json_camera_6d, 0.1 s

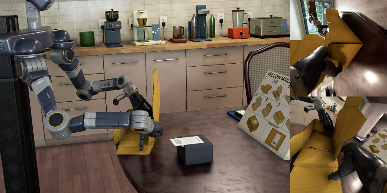R 14 182 1688, -2 77 63, 46 -56 69, 65, tips 18 -10 123, 16 96 126, 6 44 74, -10 40 66, -21 39 60. L 19 107 1976, 70 71 6, 9 -18 98, 14, tips 14 -35 122, 21 -65 124, 4 -64 123, -12 -64 121, -28 -66 109. Base. Camera 1368, -4 -97 -24
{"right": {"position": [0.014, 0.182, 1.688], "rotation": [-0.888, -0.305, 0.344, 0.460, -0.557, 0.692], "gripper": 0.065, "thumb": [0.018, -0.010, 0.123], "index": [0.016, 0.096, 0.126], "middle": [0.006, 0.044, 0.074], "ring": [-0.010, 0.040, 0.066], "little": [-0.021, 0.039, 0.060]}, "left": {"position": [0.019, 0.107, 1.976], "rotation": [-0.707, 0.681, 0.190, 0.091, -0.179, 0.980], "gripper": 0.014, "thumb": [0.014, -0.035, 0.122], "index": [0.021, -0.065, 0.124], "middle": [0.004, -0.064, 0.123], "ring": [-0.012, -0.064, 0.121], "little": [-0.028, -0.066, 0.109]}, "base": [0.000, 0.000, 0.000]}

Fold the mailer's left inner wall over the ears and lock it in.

{"right": {"position": [0.014, 0.195, 1.694], "rotation": [-0.897, -0.298, 0.326, 0.441, -0.593, 0.673], "gripper": 0.062, "thumb": [0.007, -0.007, 0.123], "index": [0.016, 0.097, 0.126], "middle": [0.006, 0.044, 0.074], "ring": [-0.010, 0.040, 0.066], "little": [-0.021, 0.039, 0.060]}, "left": {"position": [0.021, 0.112, 1.979], "rotation": [-0.712, 0.670, 0.210, 0.098, -0.202, 0.974], "gripper": 0.000, "thumb": [0.020, -0.055, 0.115], "index": [0.020, -0.052, 0.121], "middle": [0.004, -0.061, 0.122], "ring": [-0.012, -0.063, 0.121], "little": [-0.027, -0.065, 0.109]}, "base": [0.000, 0.000, 0.000]}
